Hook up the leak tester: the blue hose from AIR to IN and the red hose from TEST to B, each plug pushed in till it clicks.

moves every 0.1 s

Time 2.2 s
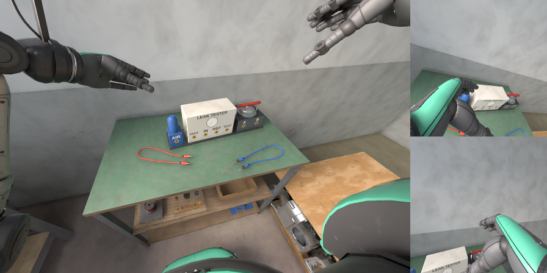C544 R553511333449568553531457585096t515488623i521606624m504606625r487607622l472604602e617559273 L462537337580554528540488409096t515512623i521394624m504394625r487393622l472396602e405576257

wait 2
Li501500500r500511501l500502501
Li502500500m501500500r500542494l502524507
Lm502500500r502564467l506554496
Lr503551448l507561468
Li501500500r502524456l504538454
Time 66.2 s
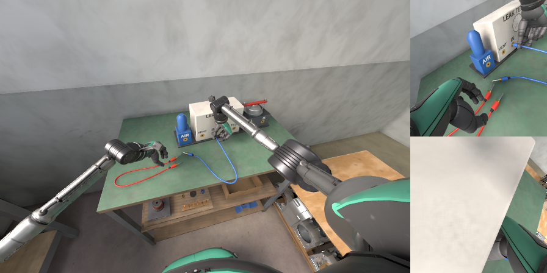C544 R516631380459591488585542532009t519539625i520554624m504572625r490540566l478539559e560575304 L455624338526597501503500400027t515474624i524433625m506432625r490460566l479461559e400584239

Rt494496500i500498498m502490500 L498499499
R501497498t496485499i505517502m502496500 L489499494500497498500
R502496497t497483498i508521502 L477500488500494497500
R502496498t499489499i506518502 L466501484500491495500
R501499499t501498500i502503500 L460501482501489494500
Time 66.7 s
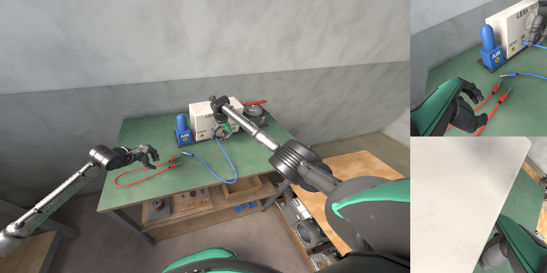C544 R517630380459591489585542532032t514523624i525573626m506568626r490540566l478539559e560575305 L445624334531595504513500401027t515474624i524433625m506432625r490460566l479461559e396583233

R501499500i499497500 L456501482501488494500
R502499500i498495500 L456502481501488494500
L458501481501489495500
R502499499 L461501482501490495500
R504495499 L469501486501492496500
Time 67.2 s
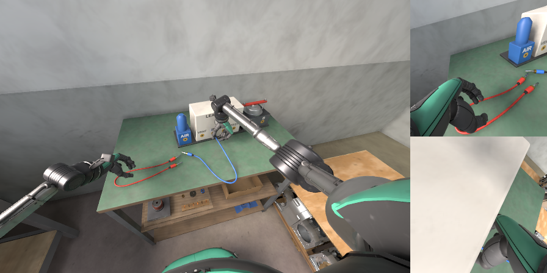C544 R518629380459591489585542532027t515525625i523568626m506568626r490540566l478539559e561575305 L423625324538591513533500406027t515474624i524433625m506432625r490460566l479461559e387576215

R506491498 L478501490501494497500
R509487495502501501500 L488500495
R510484491505502502500 L496499499500499500500
R508481486509500501500 Le498497501
R502480482512496500500
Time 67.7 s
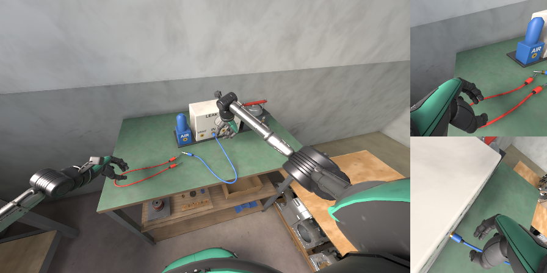C544 R521621375458591498584540536027t515525625i523568626m506568626r490540566l478539559e570578301 L419624322539591516537500407027t515474624i524433625m506432625r490460566l479461559e384572211

R490487482511491498500
R480496484508486496500
R475501486506483495500
R474501487506483494500
R475500487505483494500 L500500500
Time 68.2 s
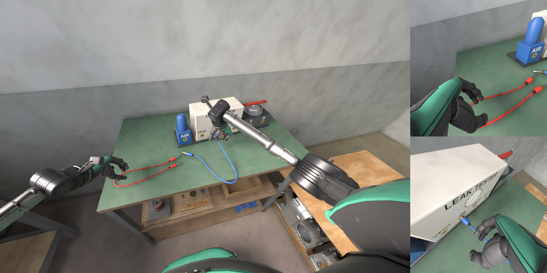C544 R511619367465594501574527562027t515525625i523568626m506568626r490540566l478539559e574580297 L419625322539591515537500407027t515474624i524433625m506432625r490460566l479461559e384572211

R476500488505483494500
R477500488505483493500
R477500488505483493500e496497504
R476500488504483493500
R477501488503483492500
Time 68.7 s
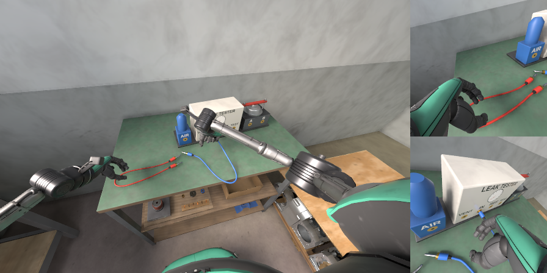C544 R499620361477597499553513584027t515525625i523568626m506568626r490540566l478539559e572580299 L419625322539591516537500407027t515474624i524433625m506432625r490460566l479461559e384572211

R477500488503484491500
R478500488503485490500
R479501489503486490500
R481504490503487491500
R488513494502491495500
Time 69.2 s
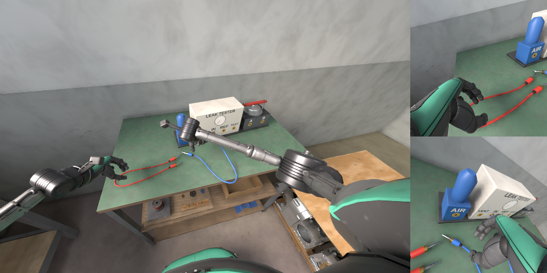C544 R489621355494600501530501595027t515525625i523568626m506568626r490540566l478539559e565579301 L419625322539591516537500407027t515474624i524433625m506432625r490460566l479461559e384572211

R495519497501496498500
R500515499
R500506500
hold
hold
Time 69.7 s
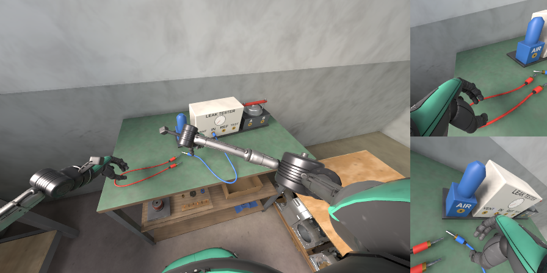C544 R489626355495600501529500596027t515525625i523568626m506568626r490540566l478539559e564581300 L419625322539591516537500407027t515474624i524433625m506432625r490460566l479461559e384572211

R494508504
R488516509
R487519510e483500502
R489518508500501500500e486500501
R493517505e490502499
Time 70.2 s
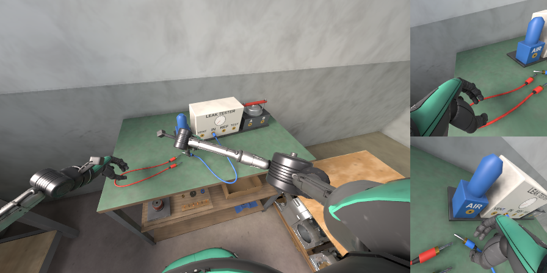C544 R483635359495600501530500596027t515525625i523568626m506568626r490540566l478539559e558581300 L419625322539591516537500407027t515474624i524433625m506432625r490460566l479461559e384572211

R497516502
R499514501
R500512500
R500508500
hold
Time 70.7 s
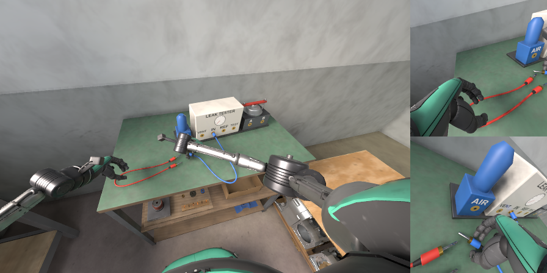C544 R483639360495600502530500596027t515525624i523568626m506568625r490540566l478539559e555583299 L419625323539591516537500407027t515474624i524433625m506432625r490460566l479461559e384572211

R501505499
Rm501500500
R501504499t500503500i500497500m501498500
R500501500t500508500i500494500m500492500
R499498500t500510500m500490501
R499499501t500506500i500494500m500495500
